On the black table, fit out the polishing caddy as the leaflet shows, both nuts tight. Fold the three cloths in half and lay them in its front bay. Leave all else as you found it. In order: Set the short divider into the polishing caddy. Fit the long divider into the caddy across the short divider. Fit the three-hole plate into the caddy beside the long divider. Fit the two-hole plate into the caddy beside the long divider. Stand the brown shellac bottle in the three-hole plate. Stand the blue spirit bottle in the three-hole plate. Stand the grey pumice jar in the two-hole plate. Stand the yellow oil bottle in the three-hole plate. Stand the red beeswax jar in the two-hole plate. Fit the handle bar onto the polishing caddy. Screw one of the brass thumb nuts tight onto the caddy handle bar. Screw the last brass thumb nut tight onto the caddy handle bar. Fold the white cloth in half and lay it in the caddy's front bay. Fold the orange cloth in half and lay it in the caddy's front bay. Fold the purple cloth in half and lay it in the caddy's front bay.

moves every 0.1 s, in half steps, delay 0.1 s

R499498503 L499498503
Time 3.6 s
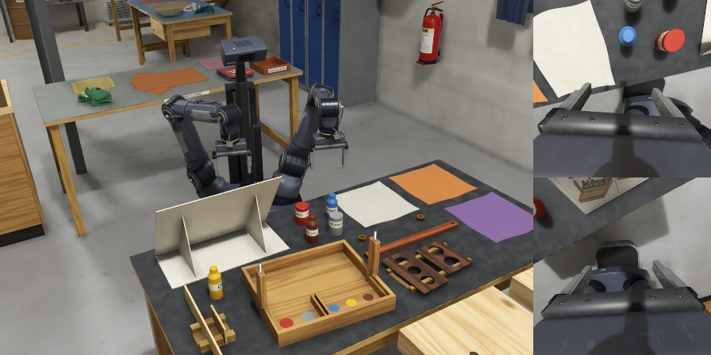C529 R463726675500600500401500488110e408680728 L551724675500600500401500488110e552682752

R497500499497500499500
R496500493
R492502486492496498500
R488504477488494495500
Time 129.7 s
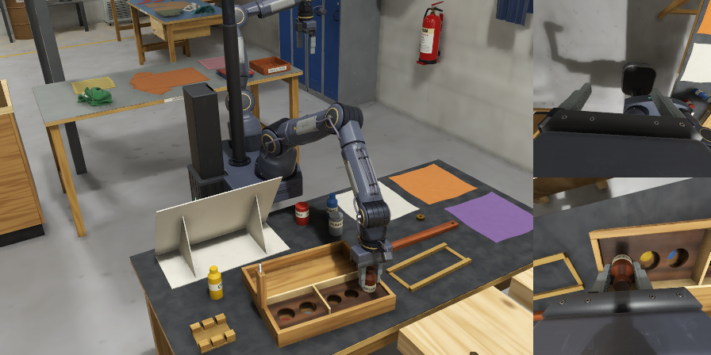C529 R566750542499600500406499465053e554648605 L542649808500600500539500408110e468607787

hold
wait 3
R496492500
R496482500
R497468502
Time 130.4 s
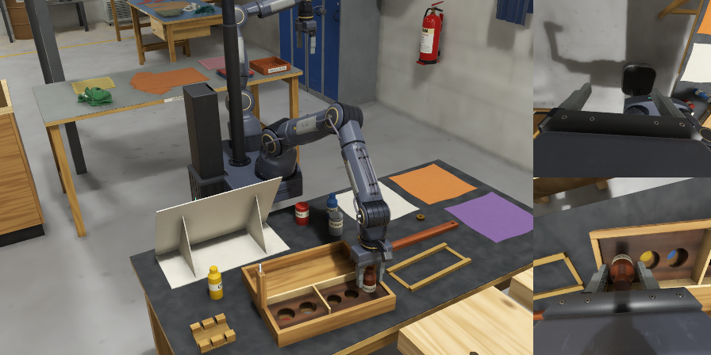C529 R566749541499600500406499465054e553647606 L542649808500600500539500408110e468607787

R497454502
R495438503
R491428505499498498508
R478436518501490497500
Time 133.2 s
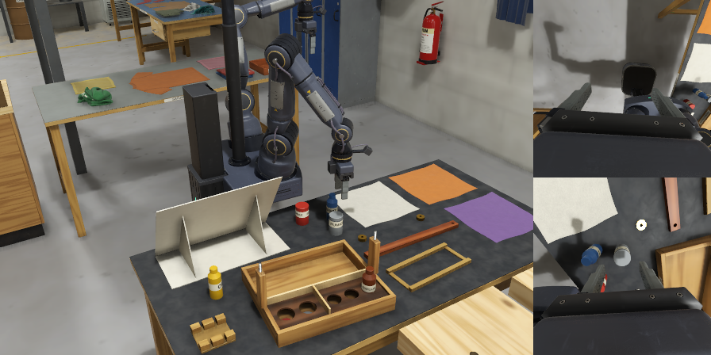C529 R558727633500600499520499402062e512606641 L541649809500600500539500408110e468607787

R481524562502480499500
R480526556502484499500
R482524548500486500500
R484520540500488500500
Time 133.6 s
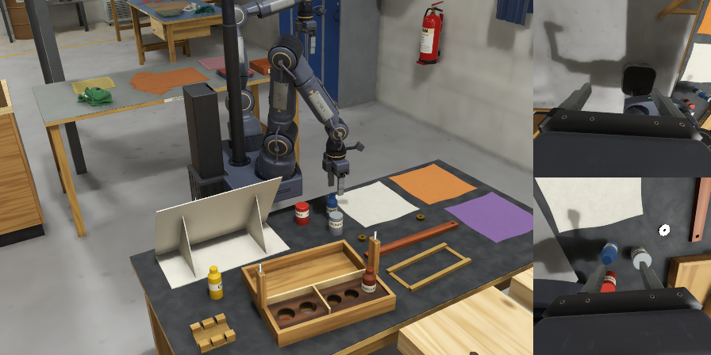C529 R554732646501600500534500406062e513606640 L541649809500600500539500408110e468607787

R486516531500490500500
R492510521
R494506513502496499500
hold
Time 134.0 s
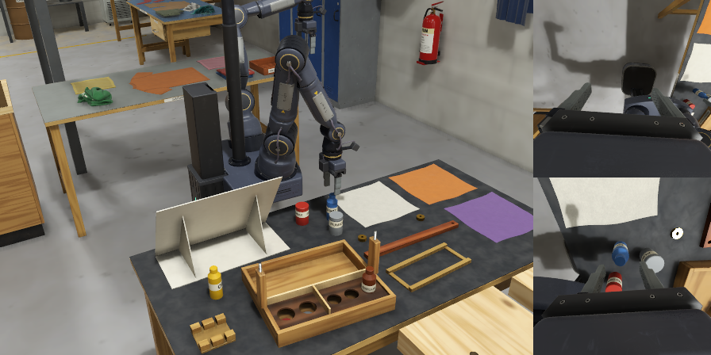C529 R552735652501600500540499408062e519607639 L541649809500600500539500408110e468607787

hold
hold
hold
hold
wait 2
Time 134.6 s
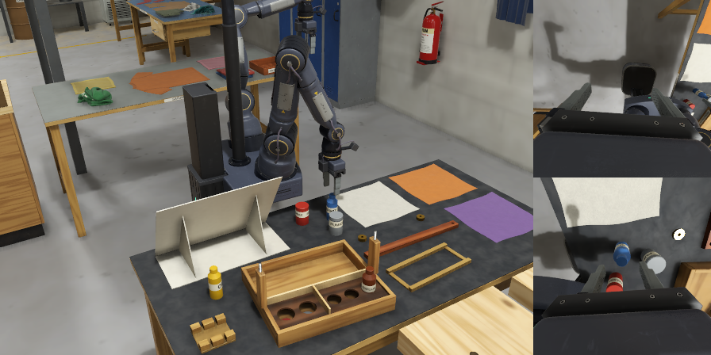C529 R552735652501600500540500409062e519607639 L541649809500600500539500408110e468607787

R499502498
hold
hold
hold
R500502500
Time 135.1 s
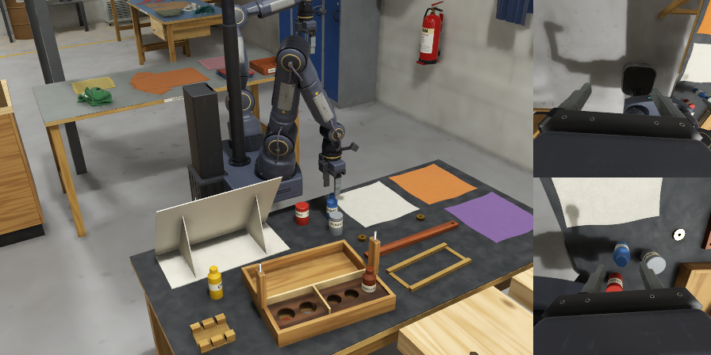C529 R552736652501600500540500409062e519607639 L541649809500600500539500408110e468607787

R500508500
R500516500499500503500
R499524498
R502532499
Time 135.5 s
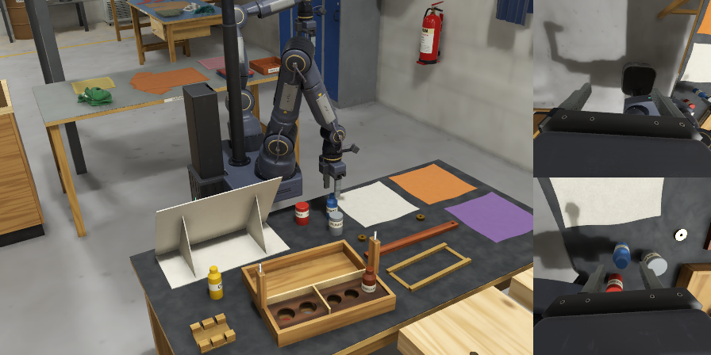C529 R552738652500600500540500409062e523608638 L541649809500600500539500408110e468607787

R500540500
R500542500
R500542500
R499536498
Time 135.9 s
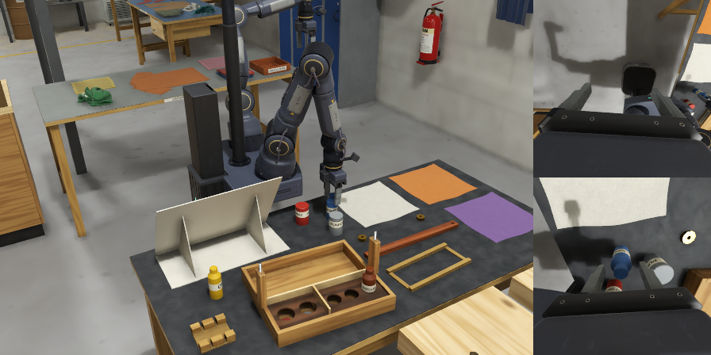C529 R553748652499600500540500409062e541613638 L541649809500600500539500408110e468607787

R497528499
R496518500
R497510502
R497504499
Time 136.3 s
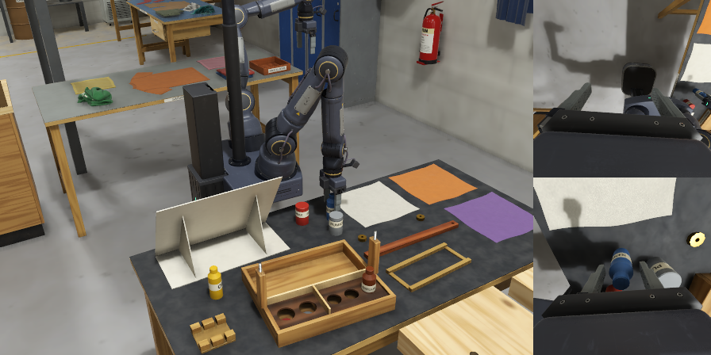C529 R553752652499600500541500409062e548616641 L542649809500600500539500408110e468607787

hold
hold
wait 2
R500500500500500500497
hold
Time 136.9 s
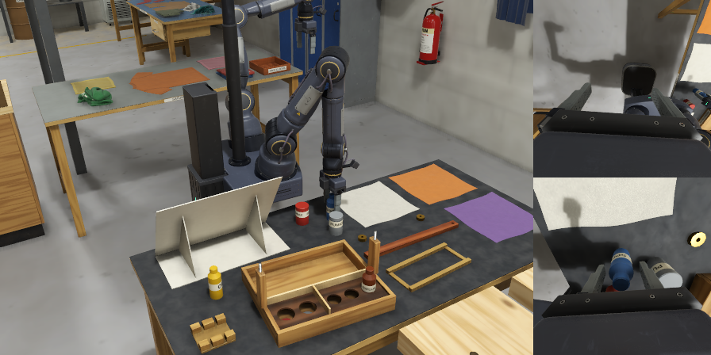C529 R553753652500600500540500409062e550617642 L541649809500600500539500408110e468607787

R497498499
hold
hold
R499500498500500500497
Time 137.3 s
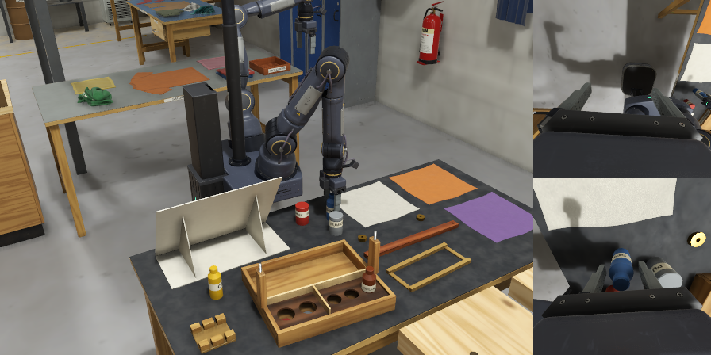C529 R553753652500600500540500409059e549617642 L541649809500600500539500408110e468607787

hold
R498500501500500500497
hold
R497498499500500500497
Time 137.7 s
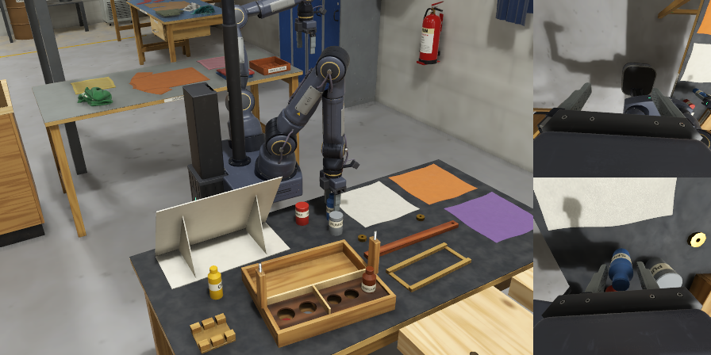C529 R553753652499600500540500409053e550617642 L541649809500600500539500408110e468607787

hold
R497498499500500500497
hold
R500500500500500500497
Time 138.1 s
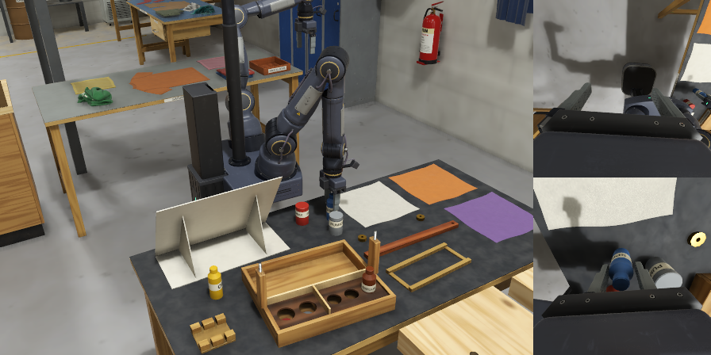C529 R553753652499600500541500409047e549617642 L541649809500600500539500408110e468607787

hold
R497500499500500500497
hold
R497498499500500500497
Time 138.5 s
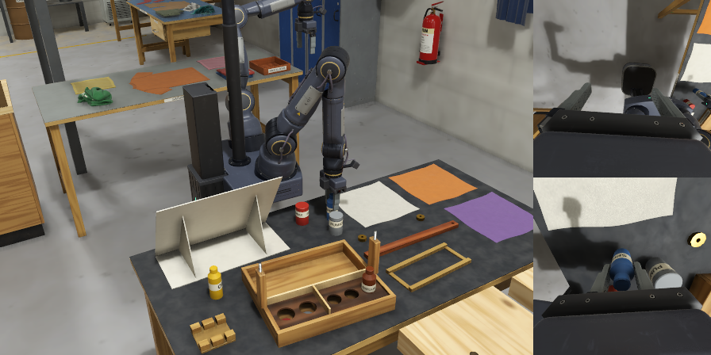C529 R553753652499600500540500409041e550617642 L541649809500600500539500408110e468607787

hold
R500498500499500498497
hold
R497500499502500499497
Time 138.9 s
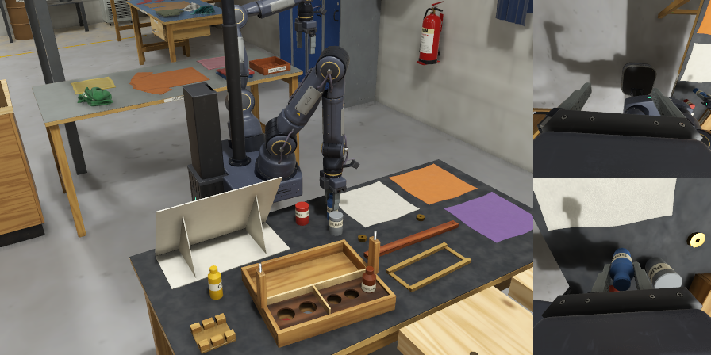C529 R553753652500600499541499409039e549617642 L541649809500600500539500408110e468607787

R497500499502500499497
R497498499500500500497
hold
R499500498500500500497
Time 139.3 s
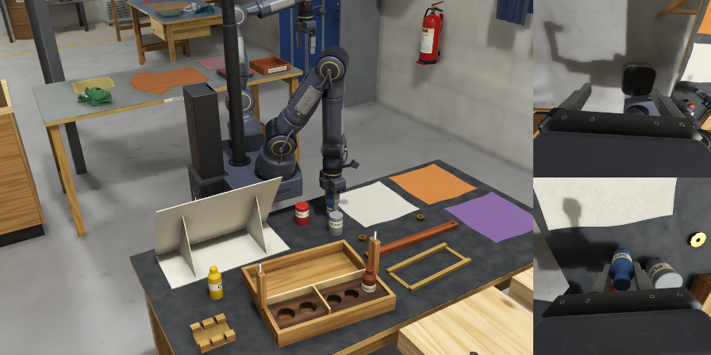C529 R553753652500600500540500409039e549617642 L541649809500600500539500408110e468607787

R497500499
hold
hold
hold
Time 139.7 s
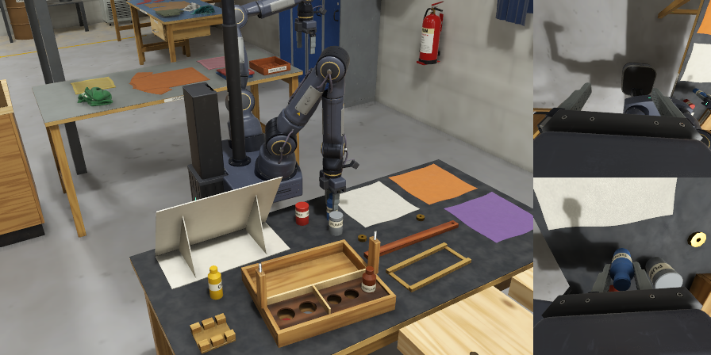C529 R553753652500600500541500409039e549617642 L541649809500600500539500408110e468607787

R500494500
R500488500500500500497
R499478498
R497468499
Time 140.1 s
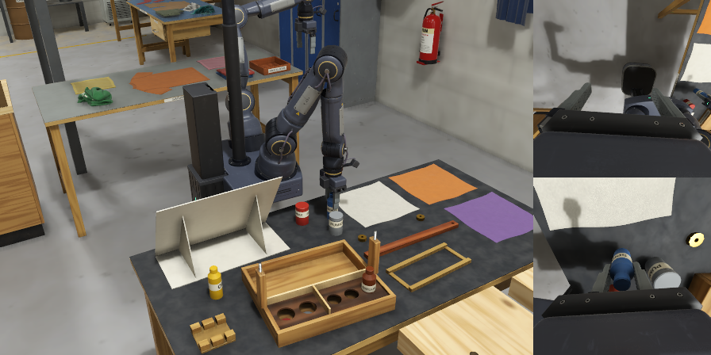C529 R553751652499600500541500409039e545615640 L541649809500600500539500408110e468607787

R497454499
R497444499
R497436499
R498434497
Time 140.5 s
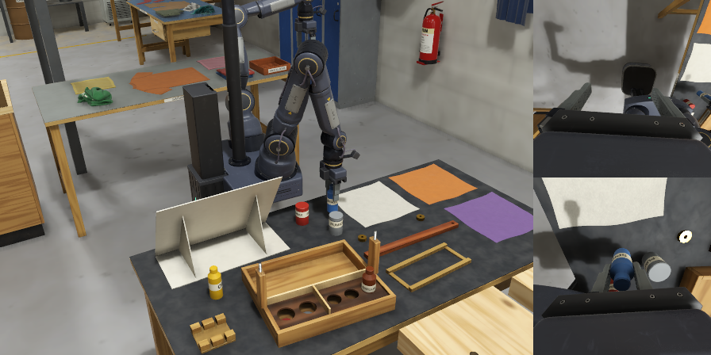C529 R553740652500600500541500409039e527609638 L541649809500600500539500408110e468607787

R498442478
R500454453500502500500
R501468427
R503478410
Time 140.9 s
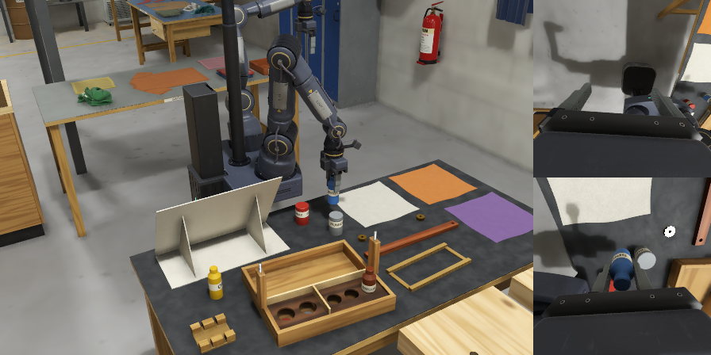C529 R553730646500600500540500408039e513606640 L541649809500600500539500408110e468607787

R503484403500500500500
R503484403500502500500
R499484401
R494486404
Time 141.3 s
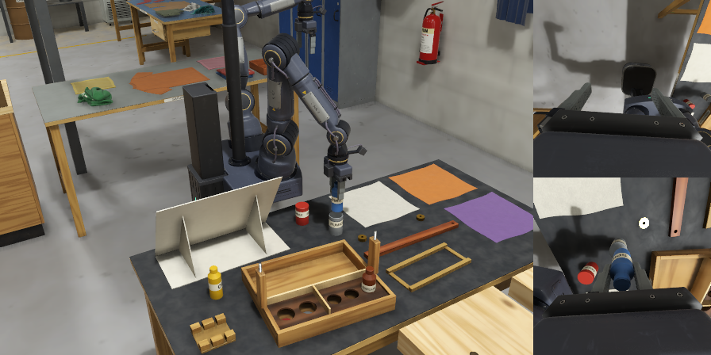C529 R554727626500600501538501408039e510605642 L541649809500600500539500408110e468607787

R486492406
R481498405498502501500
R473500404
R472500405
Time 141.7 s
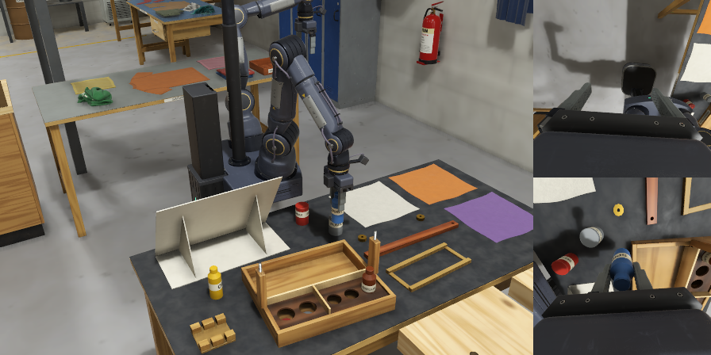C529 R551726606499600500538501407039e515606640 L541649809500600500539500408110e468607787

R472500405
R473502407499502498500
R473502407
R471500403
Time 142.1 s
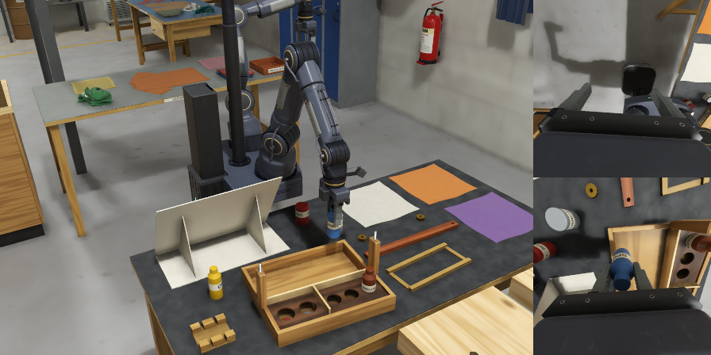C529 R544726583500600500536500407039e528611634 L541649808500600500539500408110e468607787

R472500405498500501500
R473500407498502501500
R476502409
R481502405
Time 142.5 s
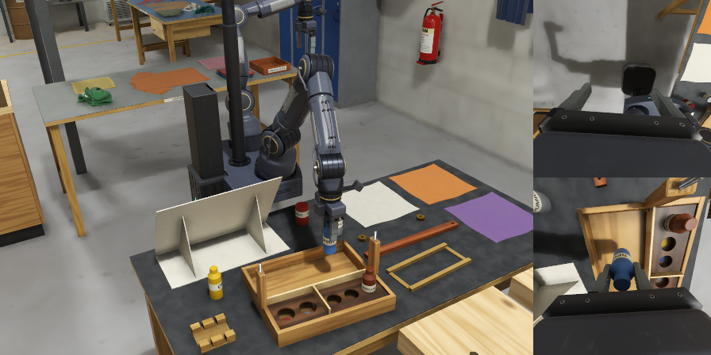C529 R539727564499600500535500407039e537619624 L541649808500600500539500408110e468607787

R491502403
R499502405500502500500
R505504406
R507508410
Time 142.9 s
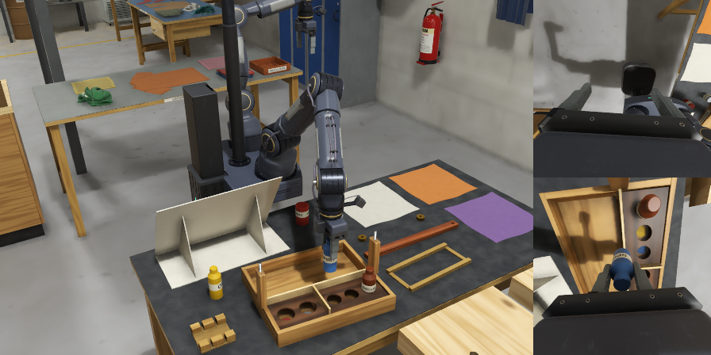C529 R539728543499600501535501406039e541631611 L541649808500600500539500408110e468607787

R506516431
R503526454
R500534477
R498536492
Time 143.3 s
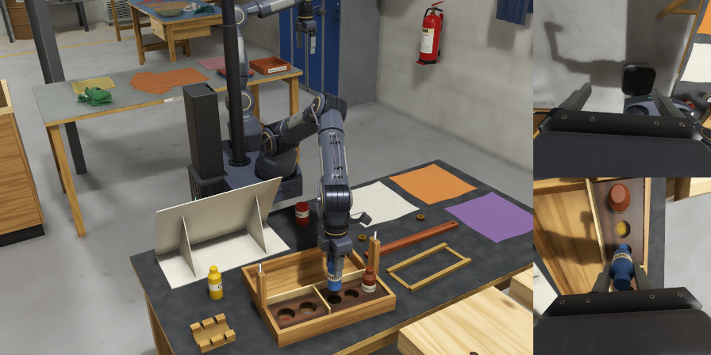C529 R540734532499600501535501406039e542642603 L541649808500600500539500408110e468607787

R498532501
R499526503
R500516500
R498508501
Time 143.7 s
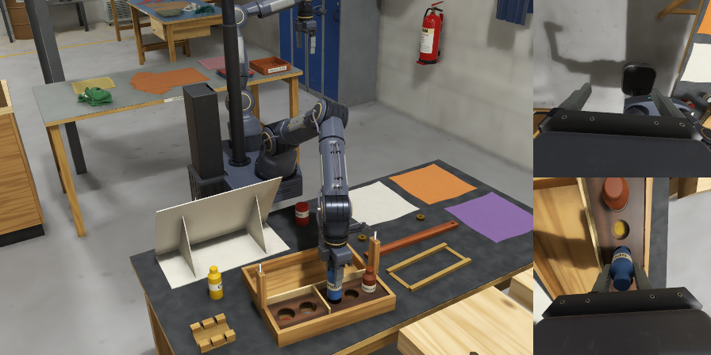C529 R540740532499600500535501406039e543644601 L541649808500600500539500408110e468607787

hold
hold
R498498501
hold
hold
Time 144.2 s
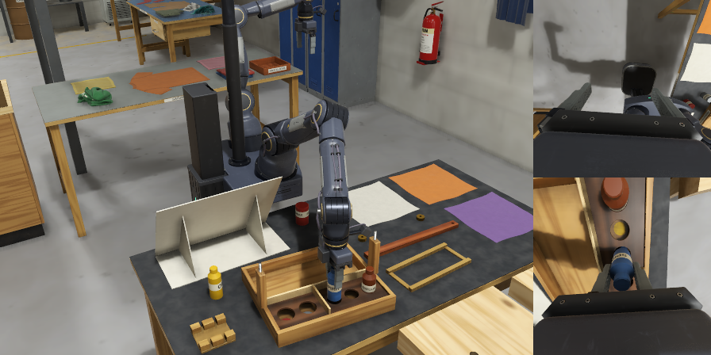C529 R540740532499600500535500406039e543645601 L541649808500600500539500408110e468607787

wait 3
R498496504
hold
R498496504
hold
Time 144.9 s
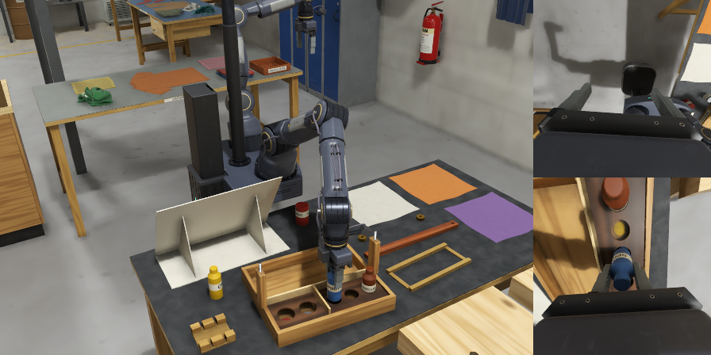C529 R540740532499600500535500406039e543644601 L541649808500600500539500408110e468607787

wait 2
R500498500
R502502499
R500504500
R498504501
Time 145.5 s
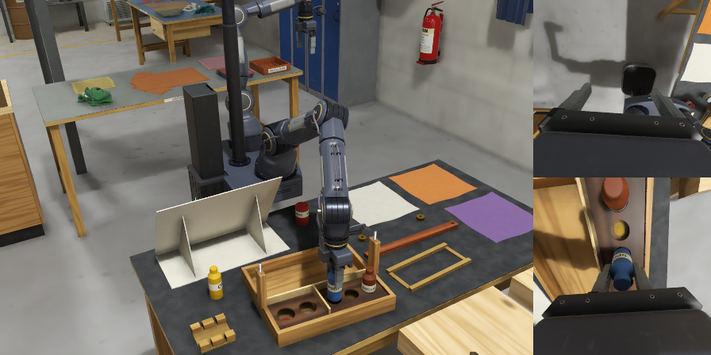C529 R540740532499600500535500406039e543645601 L541649808500600500539500408110e468607787

R498504501
R498504501
R498504501
R498504501
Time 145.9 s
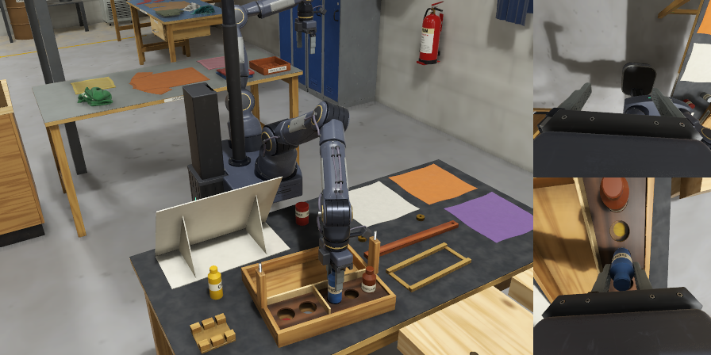C529 R540742532499600500535500406039e543646600 L541649808500600500539500408110e468607787

R498506501
R498506501
R498508501
R498510504
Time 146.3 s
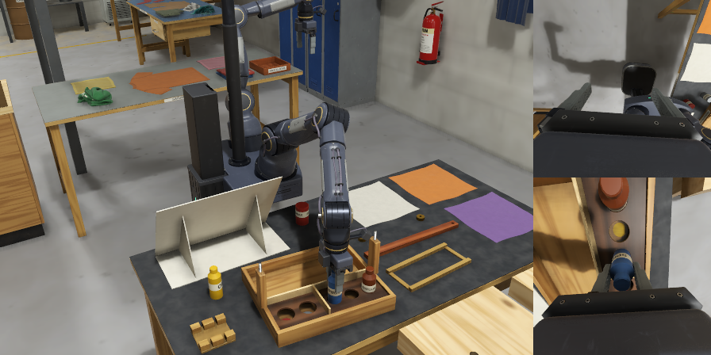C529 R540744532499600500535500406039e543647600 L541649808500600500539500408110e468607787

R498510504
R498508501
R498508501
R498510501
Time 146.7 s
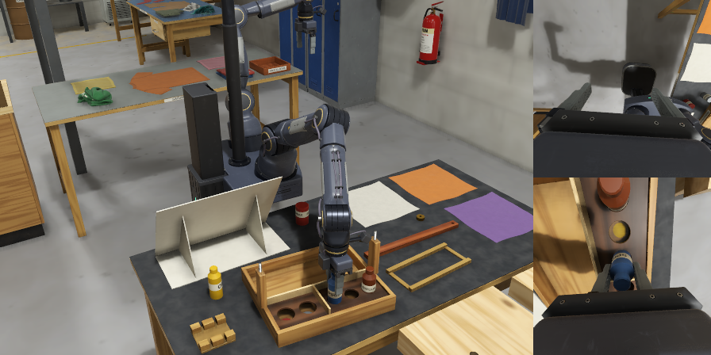C529 R540746532499600500535500406039e543648599 L541649808500600500539500408110e468607787

R498510501
R498508501
R498506501
R497506502
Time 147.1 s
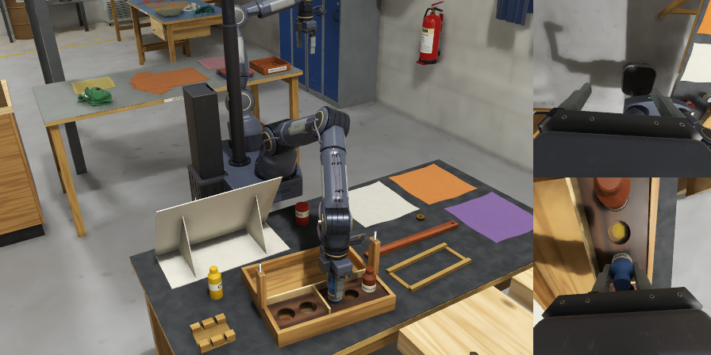C529 R540749532499600500535500406039e544649598 L541649808500600500539500408110e468607787

R497506502
R498504501
R498504501
R498504501
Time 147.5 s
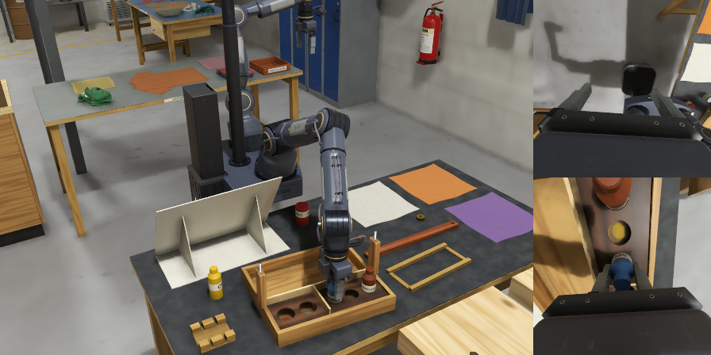C529 R540750532499600500535500406039e544650598 L541649808500600500539500408110e468607787

R498498501
hold
hold
hold
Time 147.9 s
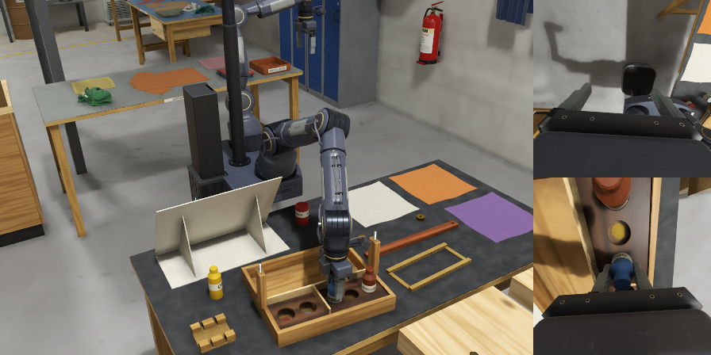C529 R540750532499600500535500406039e544650598 L541649808500600500539500408110e468607787

hold
hold
R498498501500500500516
hold
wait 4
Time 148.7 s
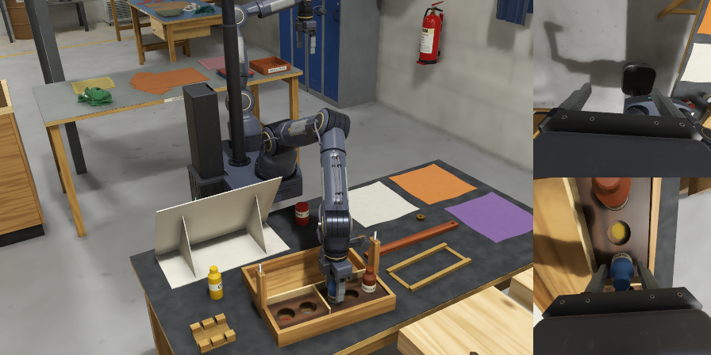C529 R540750532499600500535500406055e544650598 L541649808500600500539500408110e468607787

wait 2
R498492501
R498482504
R498468504
R498454504
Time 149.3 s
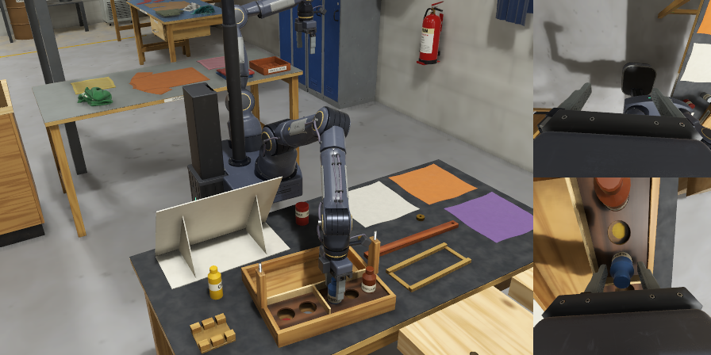C529 R540748532499600500535500406055e543649599 L541649808500600500539500408110e468607787

R498438504
R499430510499500498518
R499440533
R497456558
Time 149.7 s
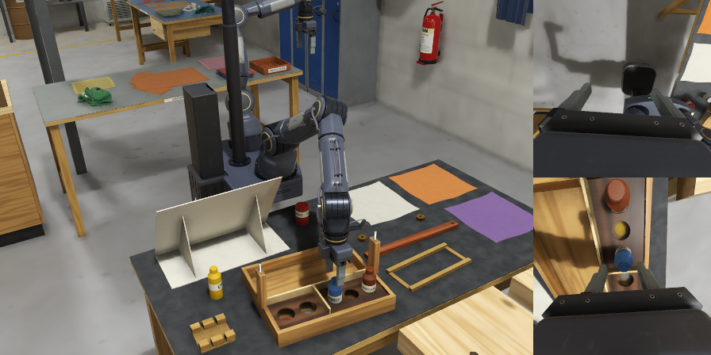C529 R540736533500600500535500406055e542642602 L541649808500600500539500408110e468607787

R499474580
R501486592500498500500
R507494598
R512498598
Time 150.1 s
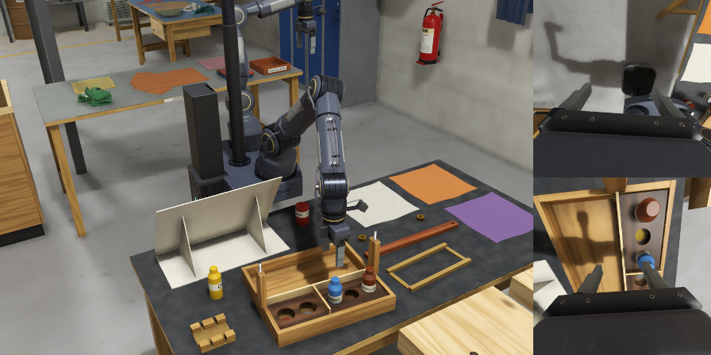C529 R541731553500600499535499407073e540626616 L541649808500600500539500408110e468607787

R517500595
R520500597
R520500597
R518502594
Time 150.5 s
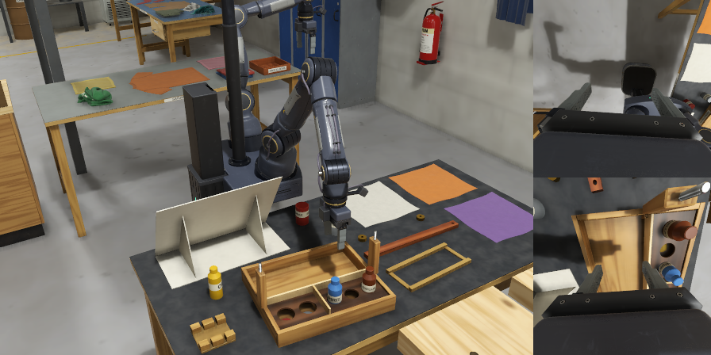C529 R545731571500600499536499407073e537618625 L541649808500600500539500408110e468607787

R518502594
R519500595
R519500595
R520500597
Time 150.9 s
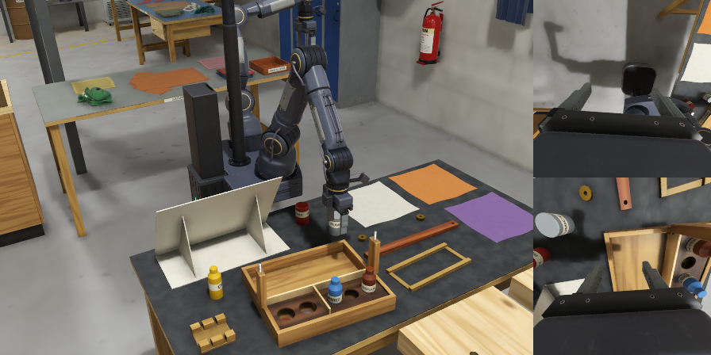C529 R549731591500600499536499407073e530611634 L541649808500600500539500408110e468607787

R520500593
R520502593
R519502595
R518504594
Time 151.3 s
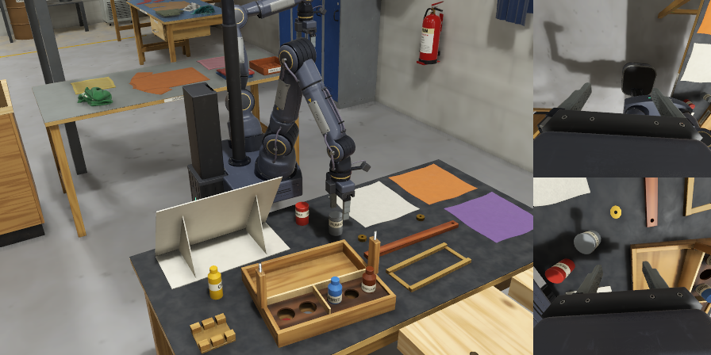C529 R554732610500600499536499407073e522608638 L541649809500600500539500408110e468607787

R507518586
R498536575
R489552556
R486562539
